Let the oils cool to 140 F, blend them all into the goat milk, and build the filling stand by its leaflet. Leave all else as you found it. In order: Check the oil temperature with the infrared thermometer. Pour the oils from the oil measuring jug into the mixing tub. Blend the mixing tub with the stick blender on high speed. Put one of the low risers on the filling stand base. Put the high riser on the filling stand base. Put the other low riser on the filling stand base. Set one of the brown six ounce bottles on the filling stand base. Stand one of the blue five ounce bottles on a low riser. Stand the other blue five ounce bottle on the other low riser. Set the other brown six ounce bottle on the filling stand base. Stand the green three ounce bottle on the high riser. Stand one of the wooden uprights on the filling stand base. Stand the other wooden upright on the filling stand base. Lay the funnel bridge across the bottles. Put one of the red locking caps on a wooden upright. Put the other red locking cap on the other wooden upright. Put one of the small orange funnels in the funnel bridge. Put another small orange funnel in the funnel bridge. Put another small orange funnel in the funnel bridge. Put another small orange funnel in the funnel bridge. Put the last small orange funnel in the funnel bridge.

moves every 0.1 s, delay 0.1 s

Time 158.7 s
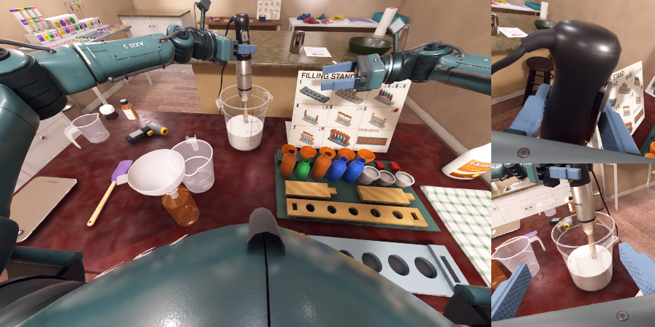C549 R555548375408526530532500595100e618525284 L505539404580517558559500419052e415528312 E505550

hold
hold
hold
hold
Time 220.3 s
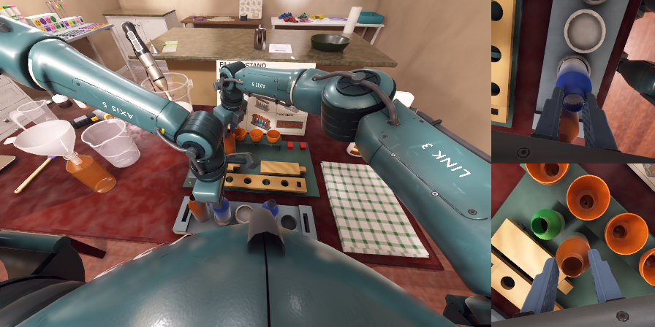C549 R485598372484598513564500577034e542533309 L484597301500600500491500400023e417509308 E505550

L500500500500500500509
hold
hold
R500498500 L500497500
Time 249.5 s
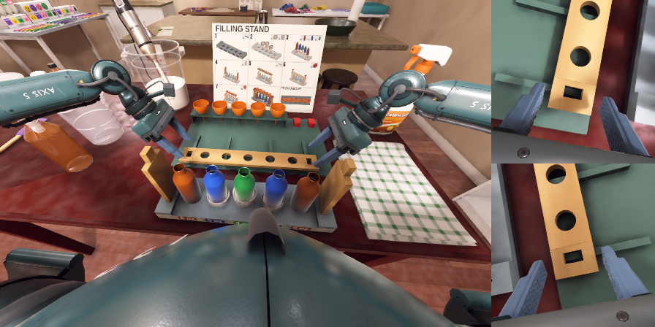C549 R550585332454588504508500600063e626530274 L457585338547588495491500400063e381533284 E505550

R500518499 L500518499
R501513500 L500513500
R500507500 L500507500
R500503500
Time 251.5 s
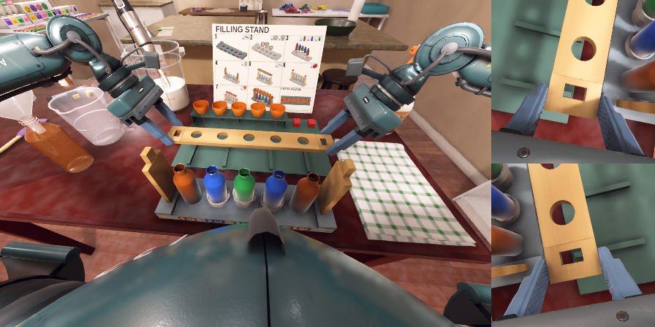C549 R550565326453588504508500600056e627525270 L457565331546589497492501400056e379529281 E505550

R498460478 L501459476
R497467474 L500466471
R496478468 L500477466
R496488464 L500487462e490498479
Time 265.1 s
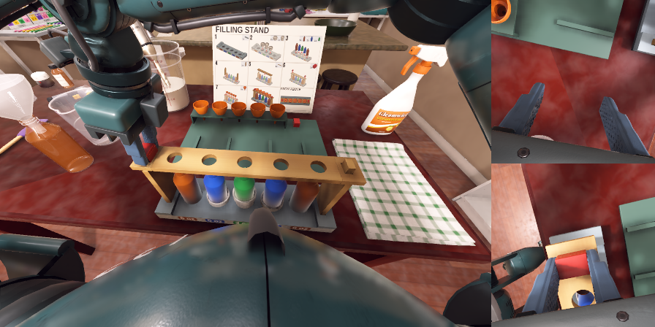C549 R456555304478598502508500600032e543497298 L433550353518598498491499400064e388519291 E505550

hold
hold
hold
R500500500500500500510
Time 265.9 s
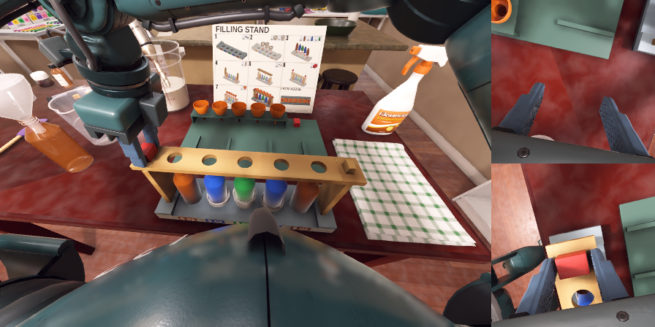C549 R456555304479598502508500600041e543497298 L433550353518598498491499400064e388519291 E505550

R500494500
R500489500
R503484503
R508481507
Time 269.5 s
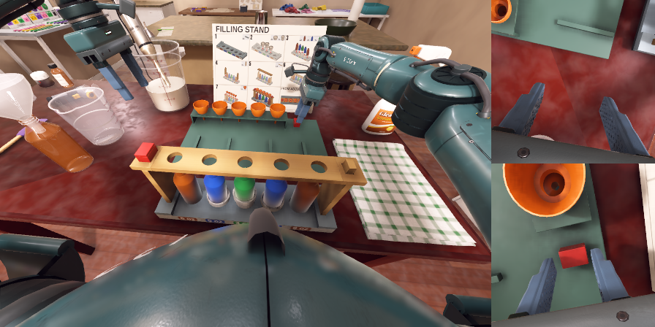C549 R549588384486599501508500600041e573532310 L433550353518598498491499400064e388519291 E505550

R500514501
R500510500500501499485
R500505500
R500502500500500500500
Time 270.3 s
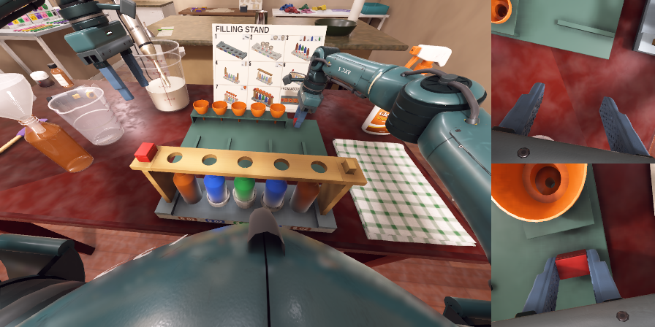C549 R549594384487599501509500600032e573535310 L433550353518598498491499400064e389519291 E505550

R500482489500500501500 L515513519501494498500
R500477479499500503500 L522519527501492496500
R501473465498500504500e546476482 L527523535501490495500
R500471455498500505500e550475476 L531527540501489495500
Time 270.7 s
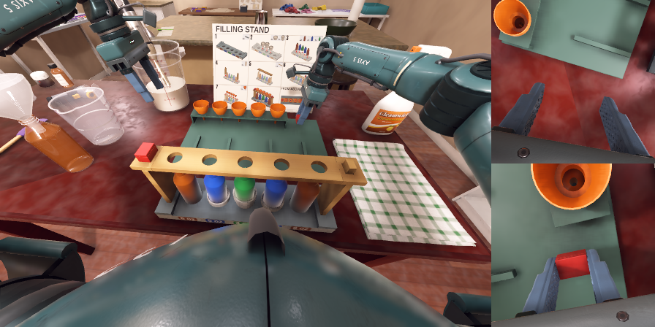C549 R549586377484599500509501600032e582530307 L441556363522597500501500400064e393521296 E505550

R500471448498499506500e549478471 L532528541501488495500
R500472444497499506500 L532528542501488495500
R500472443496499506500 L528525538501489495500
R500472444496499506500 L524521532502491496500
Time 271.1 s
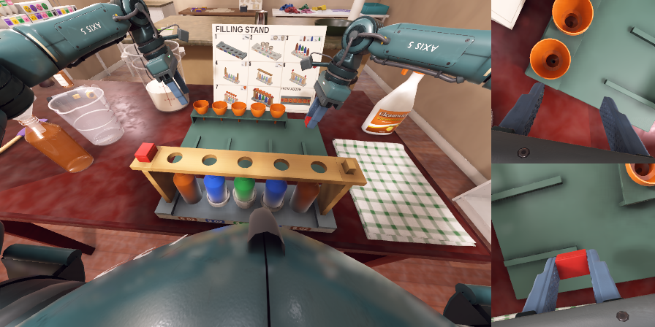C549 R550574354476597498508504600032e603520296 L455569381529595505518500402064e407525308 E505550

R500473443497500506500 L517515523502493497500
R500473443497500506500 L510510514501496498500
R500472444497499506500e526495465 L504504507
R500472444497499506500e523496465
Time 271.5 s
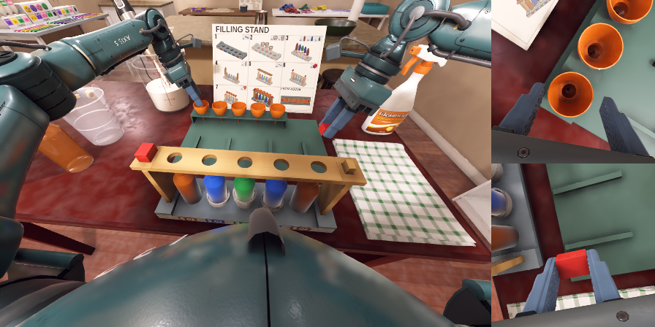C549 R550562330468595494507509599032e618518281 L461575389533594509526500403064e417529313 E505550

R500474445496499506500e521500466
R500476447496499506500e518501467 L500500500
R500480454497500505500e514503472
R500486464498500504500e510505478
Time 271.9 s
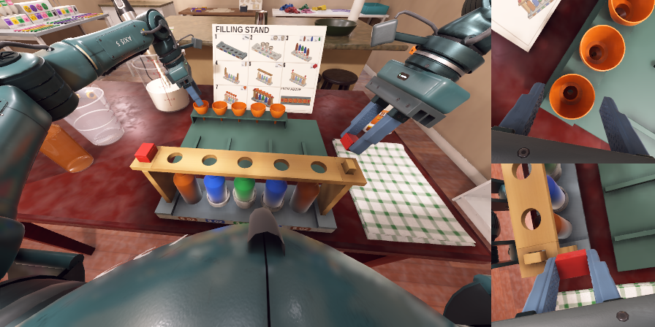C549 R550551307460591490505513599032e628517266 L461575390533594509526500403064e418530314 E505550

R500493477
R500497488
R500499495499500501500
hold
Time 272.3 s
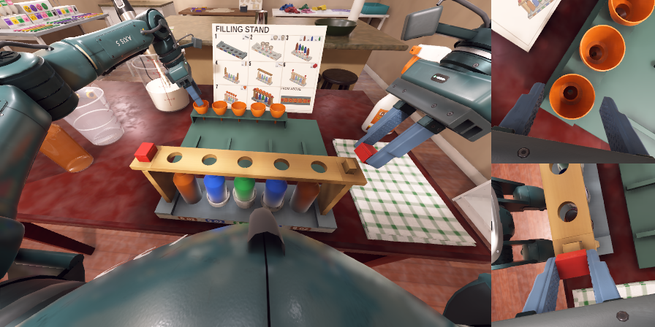C549 R550548298457590489504515599032e631518259 L461574390533594509526500403064e418529314 E505550

hold
R500500501
hold
hold
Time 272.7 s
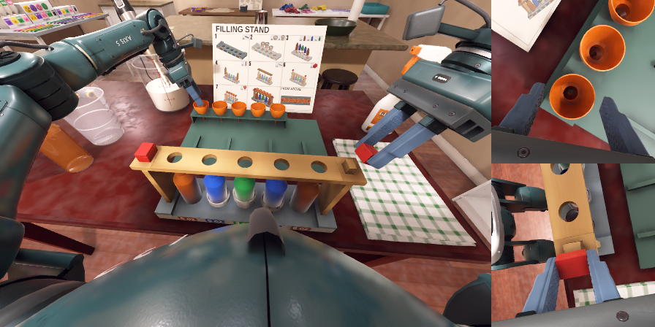C549 R550548298457589488504515599032e631519259 L461574390533594509526500403064e418529314 E505550

R499501500500499500500
R497502501
R495502501
R495502501500499500500
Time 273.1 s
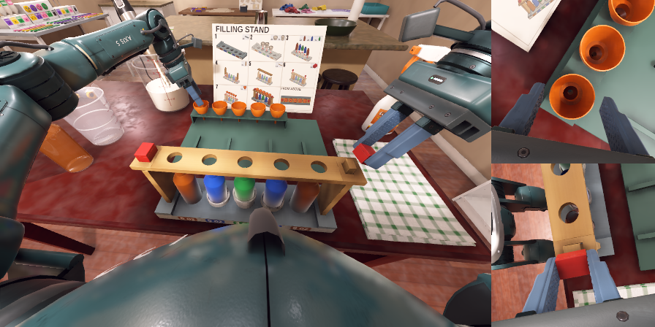C549 R549549298457589488503515599032e631518260 L461574390533594509526500403064e418529314 E505550

R495503501
R496504501
R496504500
R496503498
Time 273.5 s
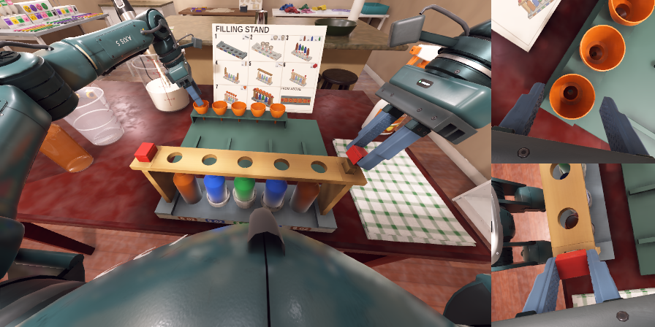C549 R548550298457590488503515599032e630518261 L461574389533594509526500403064e418529314 E505550

R496501497
R497501498503501495500
R499501500505501488500
R500502500507501484500 L500500500
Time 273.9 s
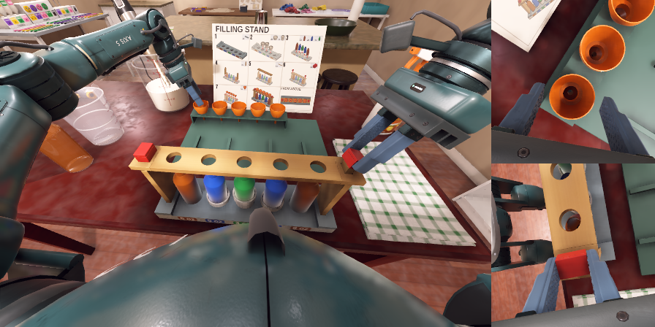C549 R546551298465593491505511599032e628515264 L461574390533594509526500403064e418529314 E505550

R500503500507501484500
R500504501506501486500
R500505501504501490500e490486508
R500505501502500495500
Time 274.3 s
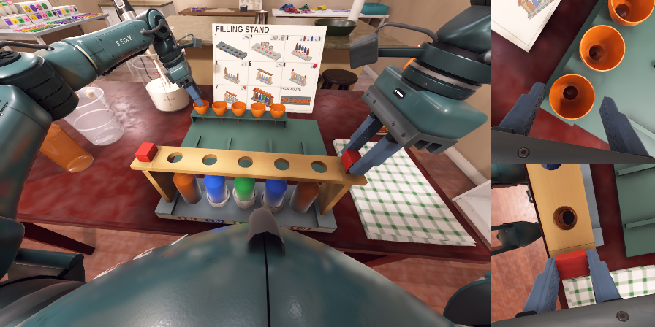C549 R546552298483599500507501600032e624510268 L461574390533594509526500403064e418529314 E505550

R500504500
R500504500500500500500
R500502500
hold
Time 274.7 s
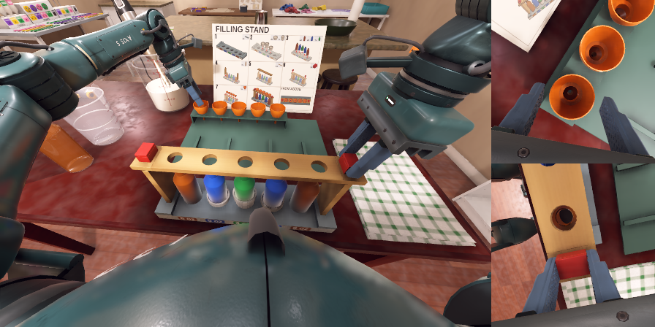C549 R546554298486599501507500600032e623508269 L461574390533594509526500403064e418529314 E505550

hold
R500505500
R500509500
R501513500
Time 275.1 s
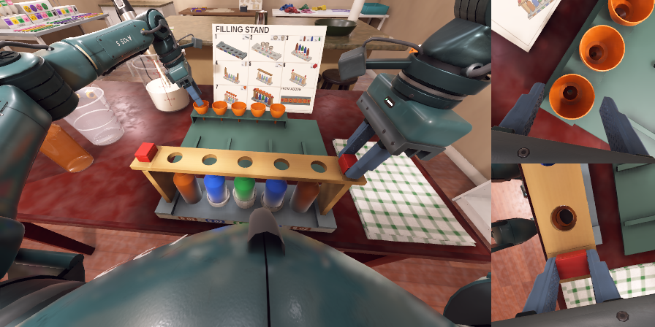C549 R546555298486599501507500600032e623509269 L461574390533594509526500403064e418530314 E505550

R500515500
R501516500
R501515500
R501507500
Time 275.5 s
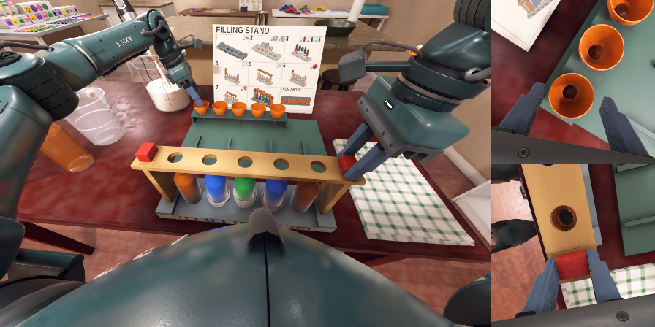C549 R546555298485599502507499600032e624509269 L461575390533594509526500403064e418530314 E505550

R501500501
R501499501
hold
hold
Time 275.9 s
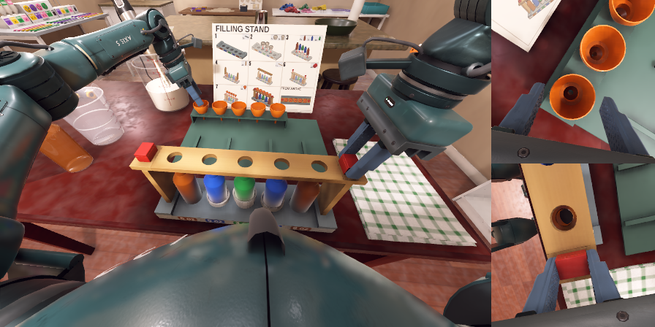C549 R546555298486599500507501600032e623509269 L461574389533594509526500403064e418529314 E505550

R500499500
hold
L501503500
L501506500500499500500
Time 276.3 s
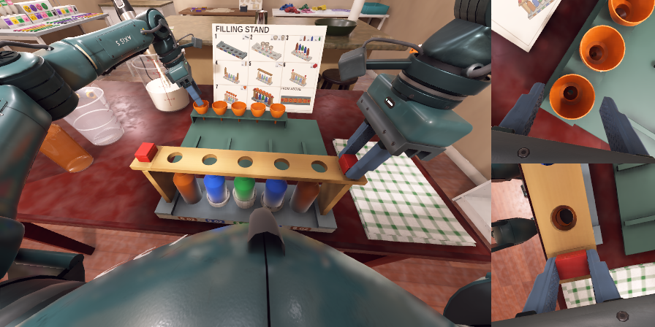C549 R546555298486599501507500600032e623509269 L461574390533594509526500403064e418529314 E505550

L501511500
L501514500
L501514500
R500499500500500499510 L500511500500500500489
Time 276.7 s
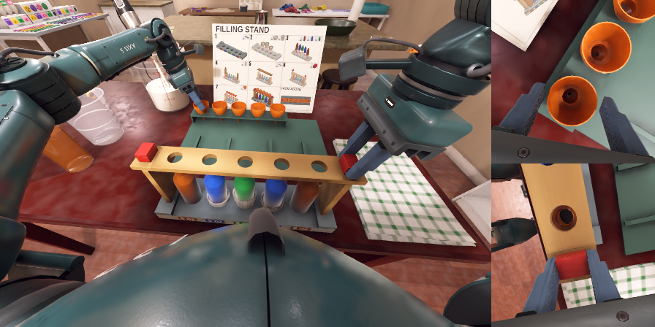C549 R546555298486599501507500600032e623509269 L462579390533594509527500404064e417531314 E505550

R500499500500500499509 L500506500
L500502500
hold
L500499500
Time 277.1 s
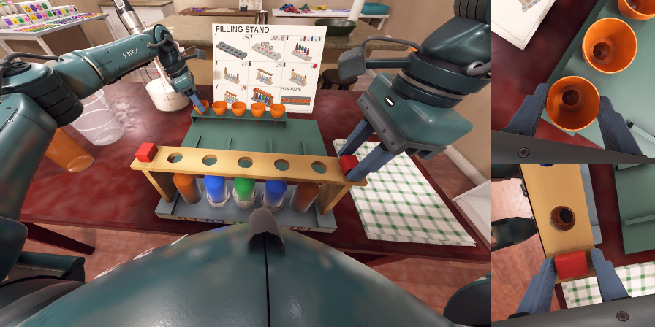C549 R546554298487599501507500600041e623509269 L462582390533594509527500404055e417533314 E505550

R500495501 L500495500500500500497
R500489502 L500489500
R498485509500501501500 L500480498
R497484518501502502523 L501473496500501500500e499484498
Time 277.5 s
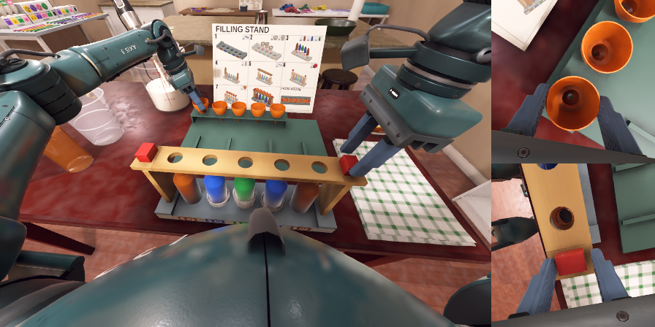C549 R546551298486599501507500600041e623508269 L462578389533594509527500404055e417532314 E505550

R494489531501504502500e490492511 L501469489500502500500
R492496541501505502500e486494517 L502469478500503500500
R490507549501506503500e485502523 L503473466499504499500
R490515554501506504500e484507526 L504477456499505499500
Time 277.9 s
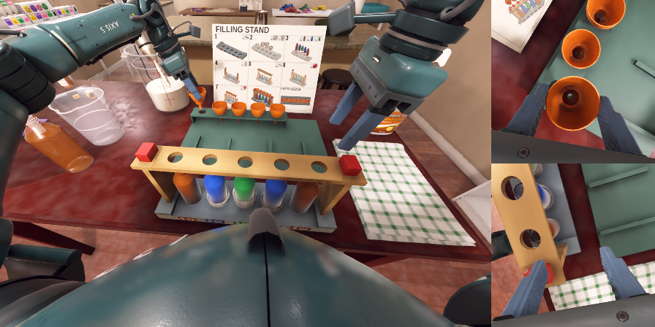C549 R543547313483599503513499599063e618505274 L463565382533594508524501403055e413525311 E505550

R490520558501506504500e482508527 L505479449500506500500
R490521558502507504500e480509527 L505481445500506500500
R489521557502507504500e478510527 L505481444499507500500
R489521557502507504500 L505481444499507500500
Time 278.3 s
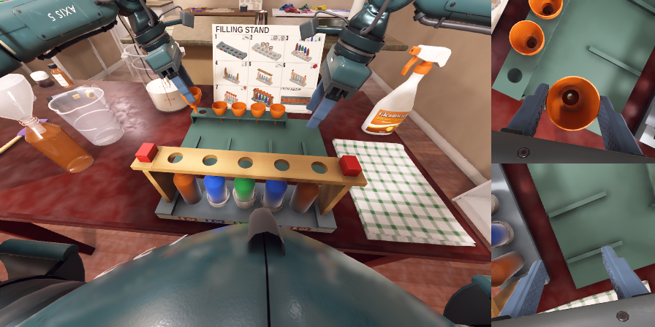C549 R538556338478597506523500597064e610509286 L465557360534594506515501401055e399521302 E505550

R490521557502507504500 L505482444499507500500
R490522557502507504500 L505482443499507499500
R490521557502507503500 L505481444499507499500
R490521556501507503500 L506481444499507500500e488492483
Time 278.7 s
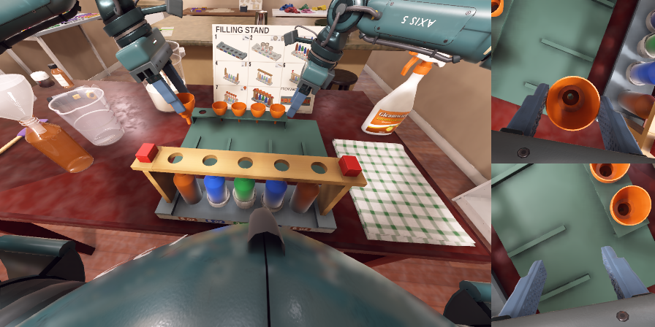C549 R534565362473596510533499594064e598515297 L467549336534594503505501400055e390519293 E505550

R490519551501506503500 L506483443499507500500
R492516543502505503500 L505484445499506500500
R494511531502504502500 L504487452499505500500
R497508520501503502500 L504492461499505500500
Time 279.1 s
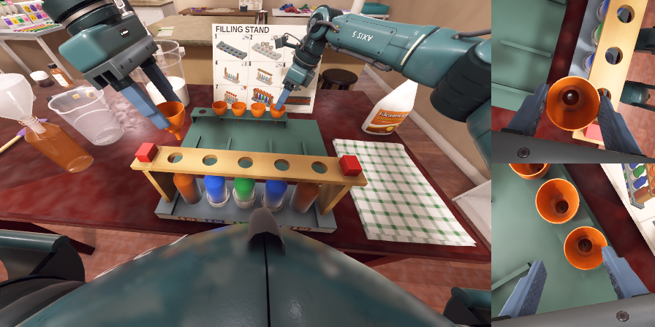C549 R530572382470595513540500591064e581523307 L469542312534594500497501400055e385517286 E505550

R499504510 L503496474499504499500
L502499485
L501500494499501500500
L500500498
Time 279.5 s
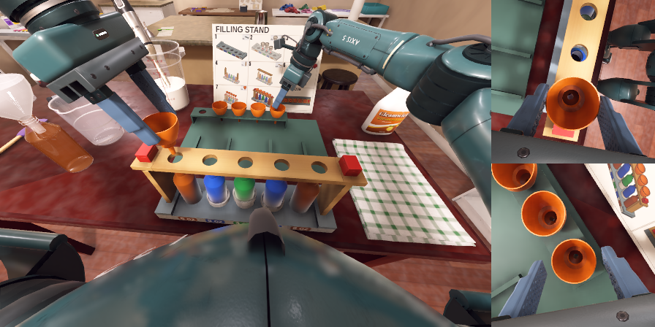C549 R529573386469594514542500591064e575525309 L470540302534594498492501400055e383516283 E505550

R500500501
hold
hold
L500504500
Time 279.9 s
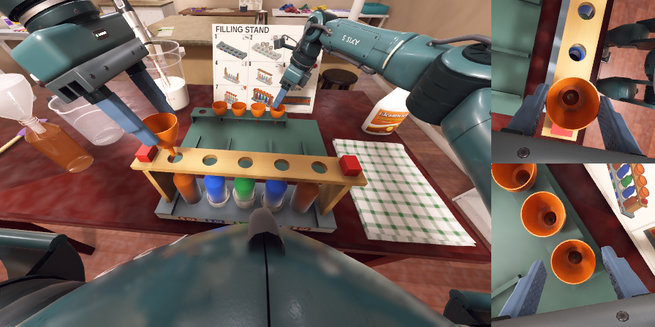C549 R529573386469594514542500591064e575525309 L470540302534594497492500400055e384516283 E505550

L500509501
L500514501
L500518501e496504496
L500519500
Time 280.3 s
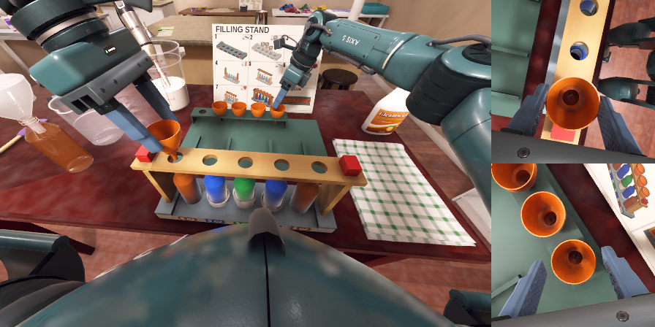C549 R529573386469594514542500591064e575525309 L470545302534594497492500400055e383517283 E505550

L500516500
L500512500
L500507500
L500503500
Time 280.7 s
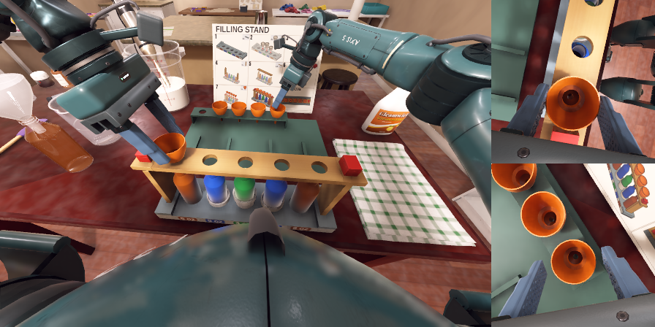C549 R529573386469594514542500591064e575525309 L470551302534594497492500400055e382519282 E505550

hold
hold
R500504500
R500508499
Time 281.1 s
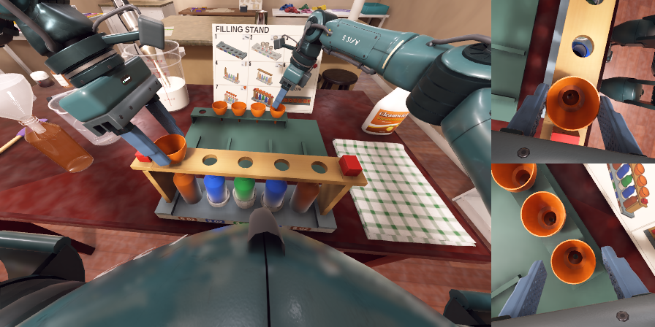C549 R529573386469594514542500591064e575525309 L470552302534594497492500400055e381520282 E505550

R499514499
R499516499
R499515499
R500510499500500500489 L500500500500500500508
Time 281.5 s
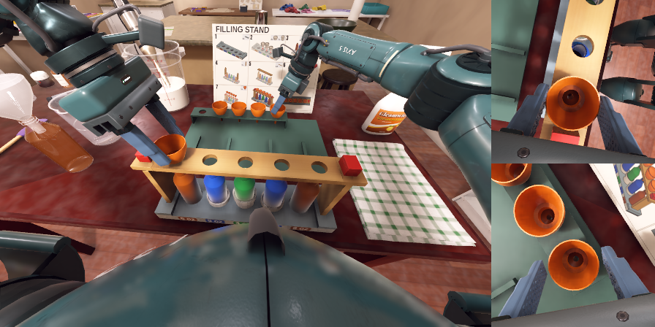C549 R529579386469594514542500591064e576528309 L470552302534594497492500400055e381520282 E505550

R500505499
hold
hold
R500499500 L500499500
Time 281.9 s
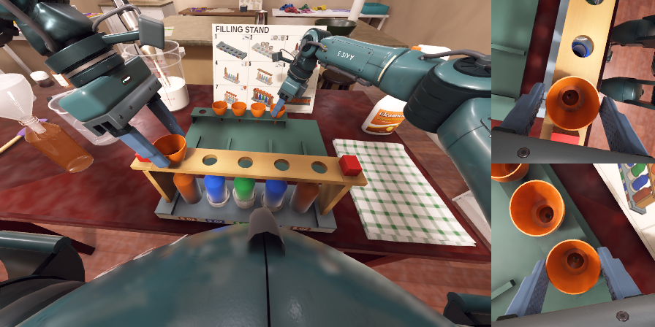C549 R528581385469594514542500591055e576529309 L470552302534594497492500400063e381520282 E505550

R500495500500500500497 L500495500
R500489500 L500489501
R500480499 L501483505500499500500
R500473497500499500500 L502481512500498500500
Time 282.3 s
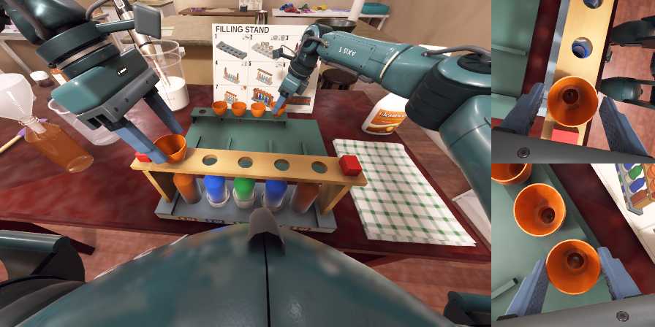C549 R529578385469594514542500591055e576528309 L470548303534594497492500400063e382519282 E505550

R501469489500498500500 L502486523500497500500
R501468479500497500500e521478490 L504493535500496500500
R501471466500496500500e533476483 L505505547500495500500
R502476456500495500500 L506516554501494500500
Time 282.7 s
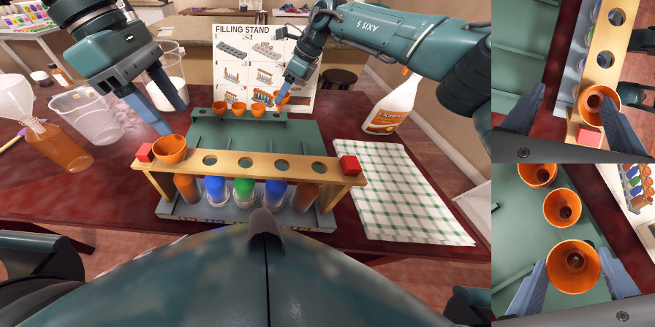C549 R529565379469594514539499592055e581521306 L471543315534594499497500400063e386517286 E505550

R502480449500494500500 L506522557501493500500e517504520
R502481446500494500500 L507525558500493500500e519504521
R502481444499494500500 L506526558501493500500
R502481444499493500500 L506526558501493500500
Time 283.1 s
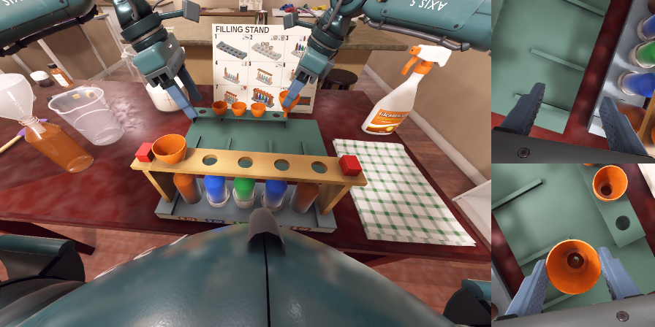C549 R530556356468594512531499595055e597513297 L474553339534594501506499400063e393518296 E505550

R502482444500493500500 L506526557501492500500
R503482443500493500500 L506526557501492500500
R503481443499493500500e522491474 L506526558501493500500
R503482445499493500500e518491475 L506525556501494500500
